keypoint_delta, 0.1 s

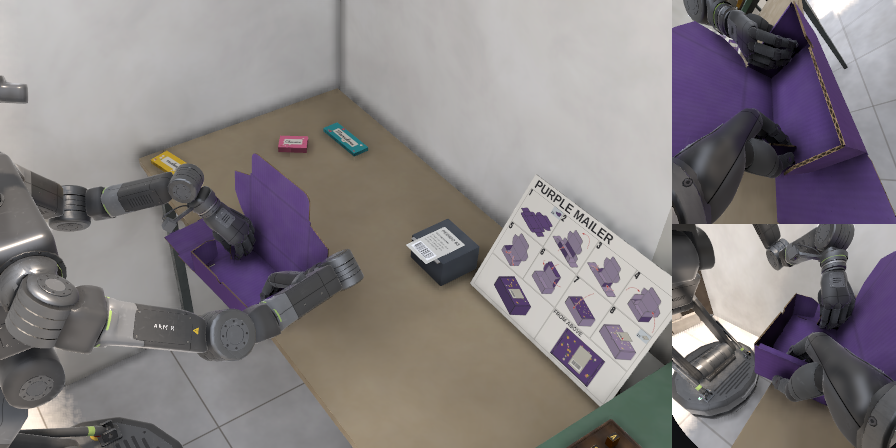R -149 1354 1206, -41 88 -25, -68 -11 73, 6, tips 18 37 124, 21 59 125, 4 58 124, -12 60 121, -28 59 109. L -243 1365 1408, 10 97 21, -85 -3 52, 0, tips 15 -37 124, 21 -51 124, 4 -51 125, -12 -52 122, -27 -52 109. Base. Camera 2166, 0 67 74, 100 0 0

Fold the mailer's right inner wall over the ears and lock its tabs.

R497498498500502508508504499t500503499i500496499m500499500r500501500l500500500 L500501500500500501500500501t502483494i499508497m500506497r500503499l500500500 B500500500
